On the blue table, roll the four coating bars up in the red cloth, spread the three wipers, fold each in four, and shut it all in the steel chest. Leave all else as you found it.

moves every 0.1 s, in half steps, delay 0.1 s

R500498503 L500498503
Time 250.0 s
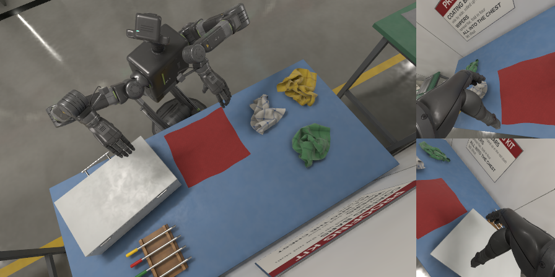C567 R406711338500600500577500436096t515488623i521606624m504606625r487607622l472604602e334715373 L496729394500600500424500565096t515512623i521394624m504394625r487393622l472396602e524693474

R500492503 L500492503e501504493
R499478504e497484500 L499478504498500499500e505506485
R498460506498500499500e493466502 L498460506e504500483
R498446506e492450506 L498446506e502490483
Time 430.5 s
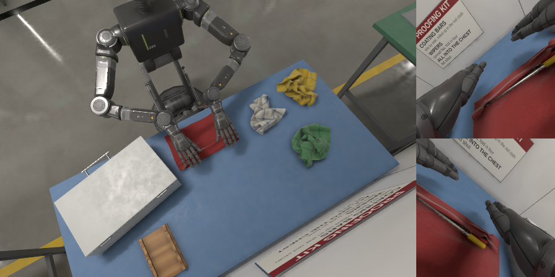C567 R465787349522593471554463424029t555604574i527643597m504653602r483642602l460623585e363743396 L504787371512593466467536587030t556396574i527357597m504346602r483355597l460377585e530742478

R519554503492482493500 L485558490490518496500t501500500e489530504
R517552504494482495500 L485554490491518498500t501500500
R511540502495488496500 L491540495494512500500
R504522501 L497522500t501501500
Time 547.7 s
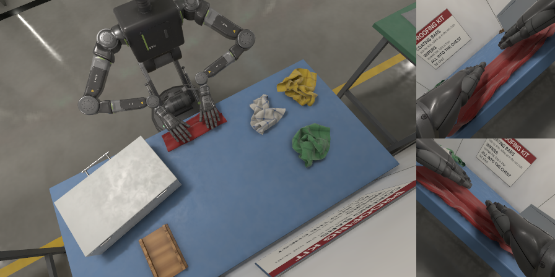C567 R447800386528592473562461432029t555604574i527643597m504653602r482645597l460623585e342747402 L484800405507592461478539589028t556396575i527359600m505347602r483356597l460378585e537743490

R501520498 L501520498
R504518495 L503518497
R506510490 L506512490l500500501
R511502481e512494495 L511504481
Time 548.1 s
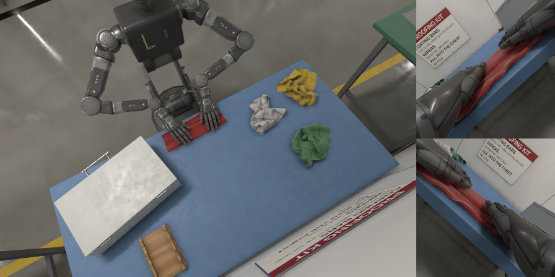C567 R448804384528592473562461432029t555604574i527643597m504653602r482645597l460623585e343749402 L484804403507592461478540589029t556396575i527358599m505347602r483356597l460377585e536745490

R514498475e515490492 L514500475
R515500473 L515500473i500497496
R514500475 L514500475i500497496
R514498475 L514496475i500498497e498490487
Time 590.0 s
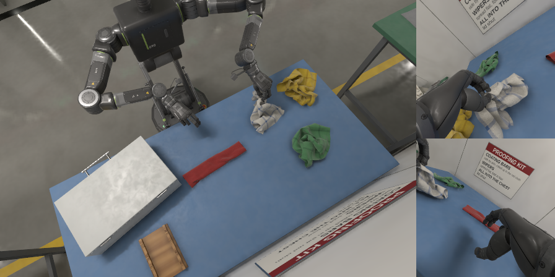C567 R468767386541590487559463429055t515513624i524583625m506584625r490540565l479539559e355724392 L556758414518597481431526568000t518455622i524442625m505446623r490457556l478458551e549703517

R484490497526508485500i500502500l500500501 L484418497488512487500e499480523
R484492500524508484500t500502500i500496500m500497500 L480422496488512487500
R483490498523508483500i500496499m500495500 L472424492486514488500
R483492501520508483500i500499500m500499500 L467430493487516491500
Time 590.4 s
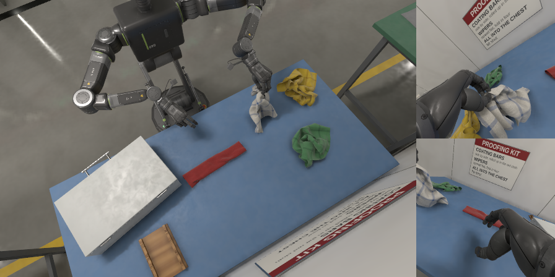C567 R466765386550587500552470420055t515512624i524582625m506582625r490540566l479539560e349725394 L553742413524593471440538571000t518455622i524442625m505446623r490457556l478458551e548700521

R485492503519508482500t500511499i500496500m500496499r500500498l500500498 L462430489487516491500
R485492503519508482500t500502500i500498500m500499500r500500499l500500499 L459434489488516492500
R485494503519510482500t500507500i500494500m500495500r500500499l500500499 L456436486488518492500
R487494502517510483500t500495500i500501500m500500501r500500501l500500501 L456436486485518493500e496484502
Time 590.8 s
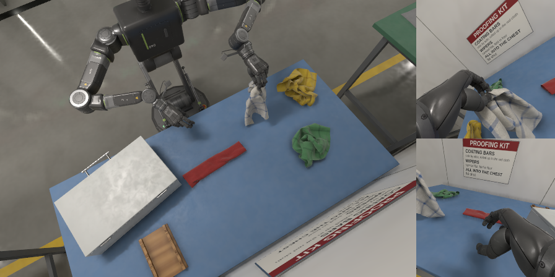C567 R463763387561579508543476413045t515518624i524578625m506579625r490540565l478539559e343729396 L545728410526588460451547573000t519455622i524442625m505446623r490457556l478458551e548698522

R487494502516508482500t500496500 L454436486485516493500e496480499
R486494504519508482500m500502500 L454438486487516491500
R486492504519510482500 L451440484487518491500
R488494505519510482500t500502500i500497500m500498500e481514510 L451448484485516493500
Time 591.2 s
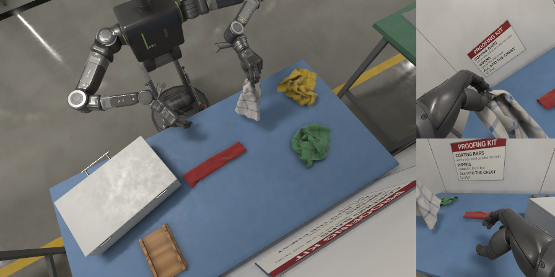C567 R461762387571569514535483408049t515515624i524579625m506579625r490540566l478539560e339733399 L536715406525582449463557573000t519455622i524442625m505446623r490457556l478458551e547695521

R489494504515510479500t500505500i500498500 L448454484487516494500
R489496504515512476500t500502500 L445462481488516495500e496488483
R490494505515512476500t500505500i500498500m500498500 L442464479487516497500e494484479
R489496506515512476500t500499500i500499500m500499500 L439470479487516497500
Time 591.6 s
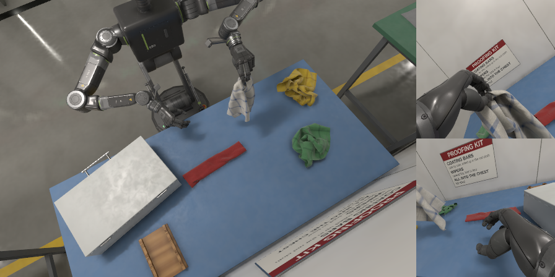C567 R459761388582556515525489404044t515518624i524577625m506577625r490540566l478539560e335738402 L525706402522576439474565571000t519455622i524442625m505446623r490457556l478458551e546692518

R491496508514512475500 L439474479487516497500m500508496
R492496506514512475500 L439476479489516498500
R492496506515512476500 L439476479489516498500
R493496505514512478500 L443478480490516496500i497514495
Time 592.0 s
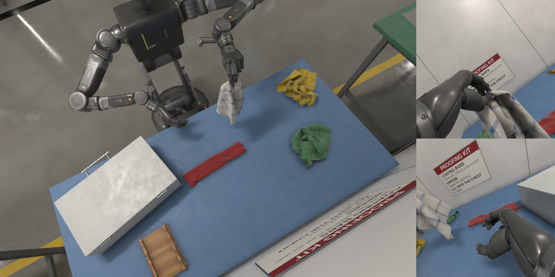C567 R458759389591540513516496401044t515517624i524576625m506576625r490540566l478539560e332746406 L513701397516570430483571568000t519455622i524442625m506446623r490457556l478458551e545692512

R496498505509508484500 L461484487493510496500
Le495492490
Lm500508496
R499496502
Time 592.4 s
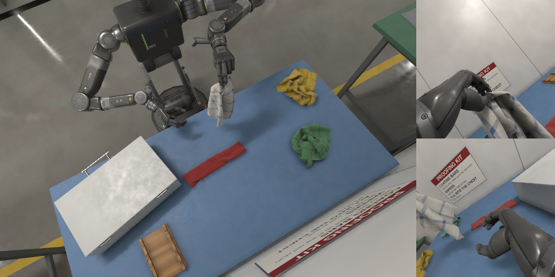C567 R457759389595530510511500401044t515517624i524576625m506576625r490540566l478539560e331750408 L506699394513567427488574566000t519455622i524442625m506447623r490457556l478458551e544690509

Lt500479490
hold
hold
L500498503i497515494m499509495
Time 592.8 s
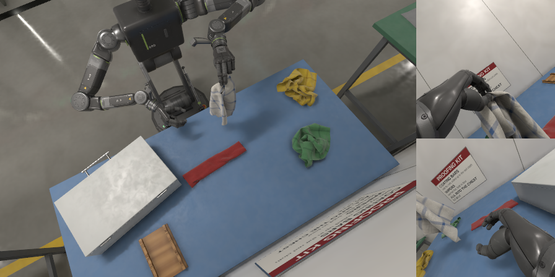C567 R457759389595530510511500401044t515517624i524576625m506576625r490540566l478539560e331749408 L506699394513567427488574566000t519455622i524442625m506446624r490457556l478458551e544690509

hold
hold
hold
hold
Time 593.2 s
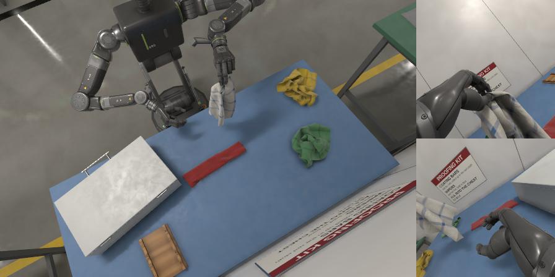C567 R457759389595530510511500401044t515517624i524576625m506576625r490540566l478539560e331749408 L506699394513567427488574566000t519455622i525442625m506447623r490457556l478458551e545691509

hold
hold
hold
hold
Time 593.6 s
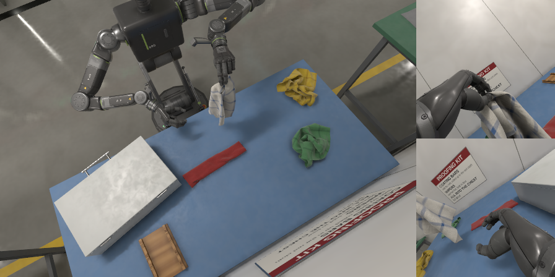C567 R457759389595530510511500401044t515517624i524576625m506576625r490540566l478539560e331749408 L506699394513567427488574566000t519455622i525442625m506447623r490457556l478458551e545691509

hold
hold
hold
hold
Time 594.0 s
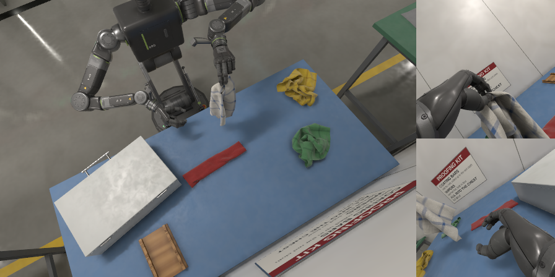C567 R457759389595530510511500401044t515517624i524576625m506576625r490540566l478539560e331749408 L506699394513567427488574566000t519455622i525442625m506447623r490457556l478458551e545691509

hold
hold
hold
hold
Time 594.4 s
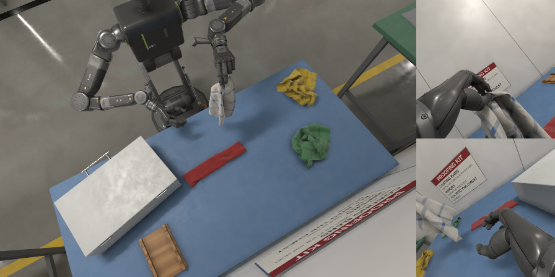C567 R457759389595530510511500401044t515517624i524576625m506576625r490540566l478539560e331749408 L506699394513567427488574566000t519455622i525442625m506447623r490457556l478458551e545691509

hold
hold
hold
hold
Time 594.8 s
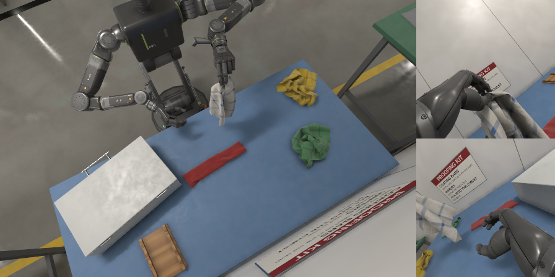C567 R457759389595530510511500401044t515517624i524576625m506576625r490540566l478539560e331749408 L506699394513567427488574566000t519455622i525442625m506447623r490457556l478458551e545691509

hold
hold
hold
hold
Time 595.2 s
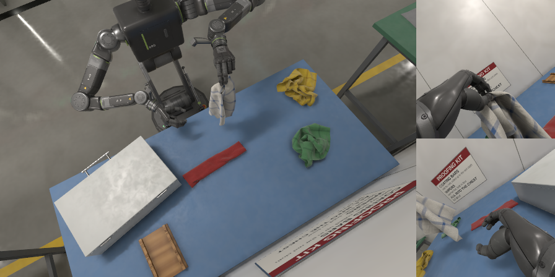C567 R457759389595530510511500401044t515517624i524576625m506576625r490540566l478539560e331749408 L506699394513567427488574566000t519455622i525442625m506447623r490457556l478458551e545691509

hold
hold
hold
hold
hold
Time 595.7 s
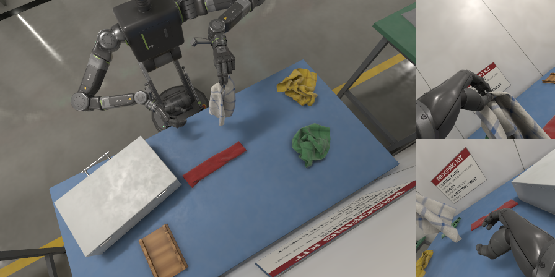C567 R457759389595530510511500401044t515517624i524576625m506576625r490540566l478539560e331749408 L506699394513567427488574566000t519455622i525442625m506447623r490457556l478458551e545691509

hold
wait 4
R523506507500508497500t500501500i500499500m500498500
R548514512500516494500t500503500e564554500
R562518517501520490500t500508499i500496500m500496499r500500498l501500498e581566504
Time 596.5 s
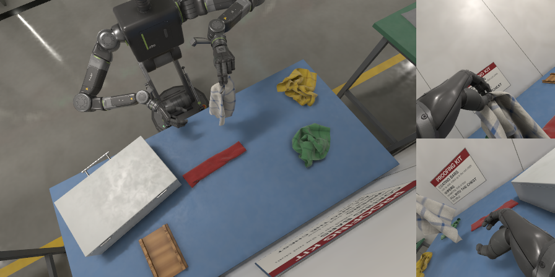C567 R462760390596529505506500400042t515518624i524575625m506575625r490540566l478539560e337755408 L506699394513567427488574566000t519455622i525442625m506447623r490457556l478458551e545691509

R564516515501520490500t500501500i500499500m500499500r500500501l501500500
R561516515499520492500m500501500r500500501
R559516514498520490500e585580542
R558516513498520490500
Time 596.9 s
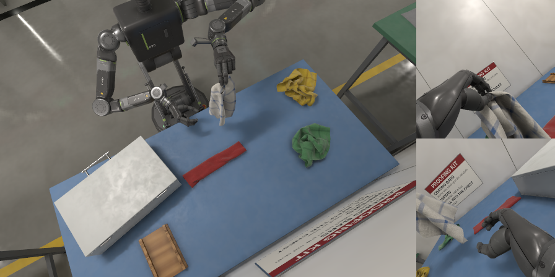C567 R475764392597522492492499400040t515520624i524574625m506574625r490540566l479539560e354769412 L507699394513567427488574566000t519455622i525442625m506447623r490457556l478458551e545690509

R556514511501520490500
R553506506499512492500
R550504501
R546500495500500497500
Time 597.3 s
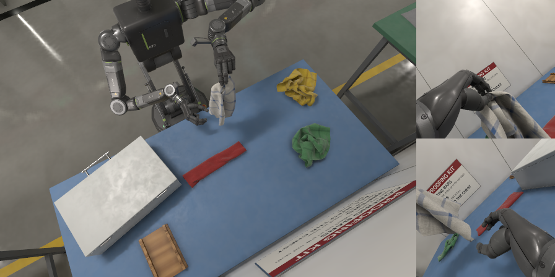C567 R486766393597517483483500402040t515519624i524574625m506575625r490540566l479539560e369777419 L507699394513567427488574566000t519455622i525442625m506447623r490457556l478458551e545690509

R545496494500500497500e548514521
R543494493498500496500
R539496494
R524496497
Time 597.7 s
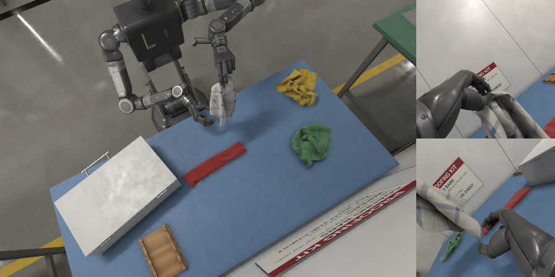C567 R496766391597515483483500401040t515519624i524574625m506575625r490540566l479539560e378779422 L507699394513567427488574566000t519455622i525442625m506447623r490457556l478458551e545690509

R508496499
hold
hold
hold
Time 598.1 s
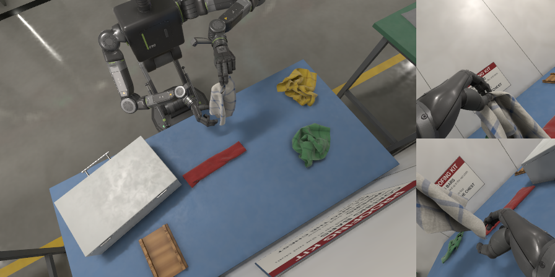C567 R497765391597515483483500401040t515519624i524574625m506575625r490540566l479539560e379779422 L507699394513567427488574566000t519455622i525442625m506447623r490457556l478458551e545690509

hold
hold
hold
R494498500
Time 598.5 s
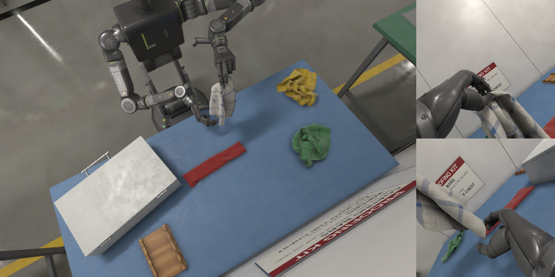C567 R497765391597515483483500401040t515519624i524574625m506575625r490540566l479539560e379779422 L507699394513567427488574566000t519455622i525442625m506447623r490457556l478458551e545690509

hold
hold
hold
hold
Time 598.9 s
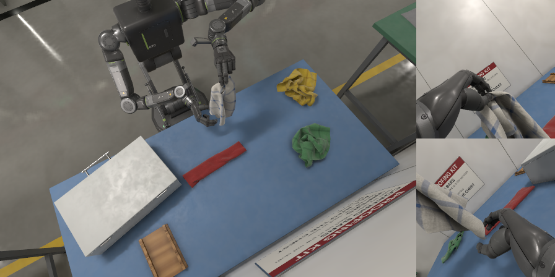C567 R497765391597515483483500401040t515519624i524574625m506575625r490540566l479539560e379779422 L507699394513567427488574566000t519455622i525442625m506447623r490457556l478458551e545690509

hold
hold
Rt500504500i500496500m500496500
Rt500505500i500495500m500495500
Ri500495500m500495500
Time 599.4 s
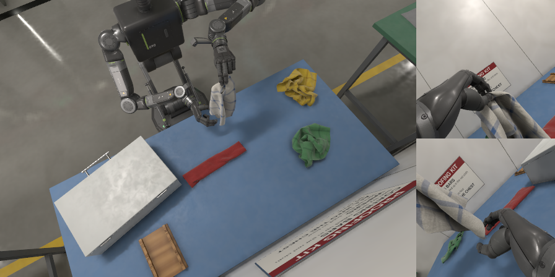C567 R497765391597515483483500401036t515521624i524572625m506572625r490540566l479539560e379779422 L507699394513567427488574566000t519455622i525442625m506447623r490457556l478458551e545690509

Rt500504500i500495500m500495500
Rt500503500i500495500m500495500
Rt500503500i500495500m500495500
Rt500504500i500495500m500495500
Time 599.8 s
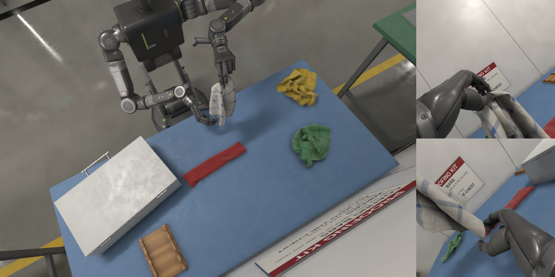C567 R497766391597515483483500401025t515526624i524566625m506566625r490540566l479539560e379779422 L507699394513567427488574566000t519455622i525442625m506447623r490457556l478458551e545690509

Rt500504500i500495500m500495500
Rt500504500i500495500m500495500
Rt500504500i500495500m500495500
Rt500504500i500495500m500495500
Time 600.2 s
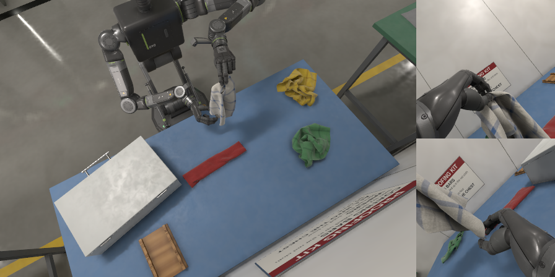C567 R497765391597515483483500401014t515531624i524560625m506560625r490540566l479539560e379779422 L507699394513567427488574566000t519455622i525442625m506447623r490457556l478458551e545690509

Rt500504500i500495500m500495500
Rt500504500i500494500m500495500
Rt500504500i500494500m500495500
Rt500504500i500494499m500495500
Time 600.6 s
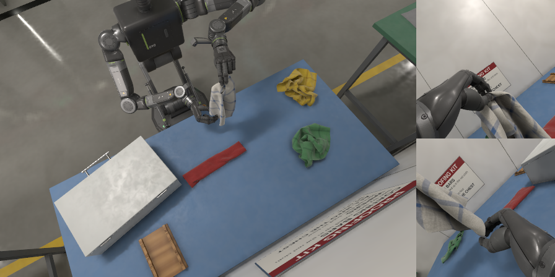C567 R497765391597515483483500401003t516535624i524553626m506553625r490540566l479539560e379779422 L507699394513567427488574566000t519455622i525442625m506447623r490457556l478458551e545690509

Rt499504500i500494498m500495500
Rt499506500m500495500
Rt500505498i499498499m500497498
Rt502517494i497493497m499491494r500500498l500500498
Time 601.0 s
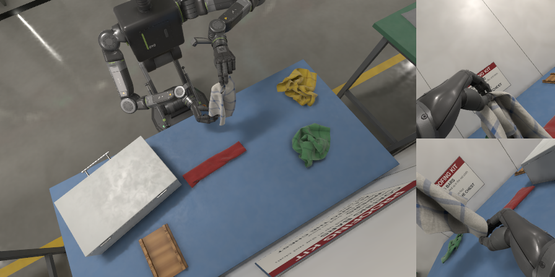C567 R497765391597515483483500401000t515536626i525549625m507551627r490540566l479539560e379779422 L507699394513567427488574566000t519455622i525442625m506447623r490457556l478458551e545690509

Rt503527489i495487495m498486492r500500497
Rt504532486i494485493m498484491r500500497l500500497
R499496502r500500497
Rr500500497l501501498
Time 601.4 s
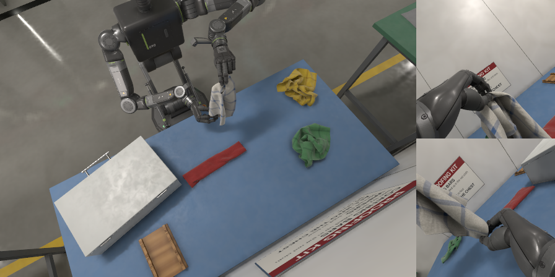C567 R497765391597515483483500401000t514538625i525546624m506550626r490540563l479539557e379779422 L507699394513567427488574566000t519455622i525442625m506447623r490457556l478458551e545690509

Ri494490495r500500497l501501498
Rr500500497l501501498
Rl500500498
Rr500501497l500500498
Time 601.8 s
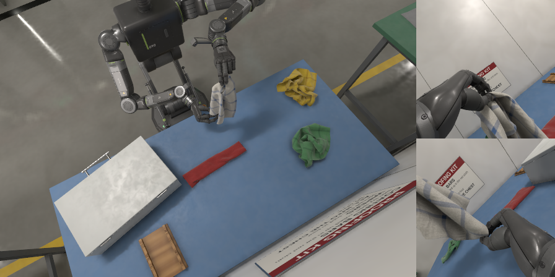C567 R497765391597515483483500401000t513537625i525545624m506550626r490540560l479541554e379779422 L507699394513567427488574566000t519455622i525442625m506447623r490457556l478458551e545690509

Rl500500498
Rl500501498
Rr499501499
hold
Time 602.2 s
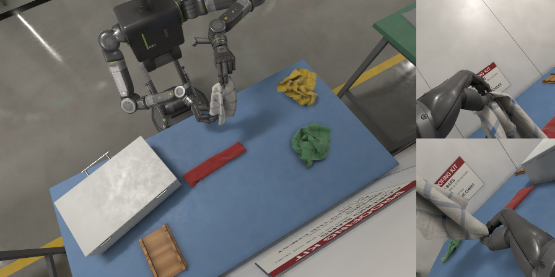C567 R497765391597515483483500401000t513537625i525545624m506550626r490542557l478541552e379779422 L507699394513567427488574566000t519455622i525442625m506447623r490457556l478458551e545690509

Rr500501499
Rr500501499
hold
R496496502r500501499
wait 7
R499498502
R491490498499498504500 L502498504502500501500
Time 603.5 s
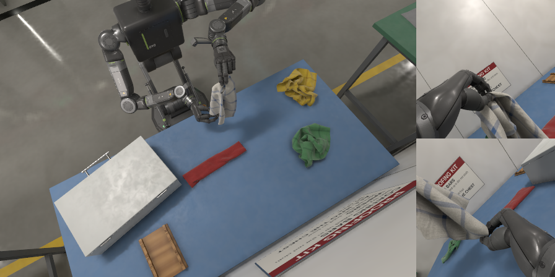C567 R497765391597515483483500402000t513537625i525545624m506550626r490543556l478541551e379779422 L507699394513567427488574566000t519455622i525442625m506447623r490457556l478458551e545690509

R482474490494492513500 L511500509504500501500
R475460483490488521500 L518502513507498501500
R472458484489488522500e470450443 L519502511510498501500
R471458485490488523500 L519504511511498502500
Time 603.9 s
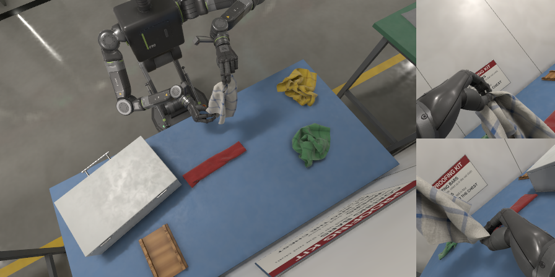C567 R493760388596526488490493401000t513537625i525545624m506550626r490543556l478541551e375772414 L510700396513570430487571569000t519455622i525442625m506447623r490457556l478458551e545690513

R472458484489486525500 L519504511510498504500
R473458485489486525500 L521502513509498502500
R473458485489486522500 L521504513509498502500
R473456485489486522500 L519504514510498501500
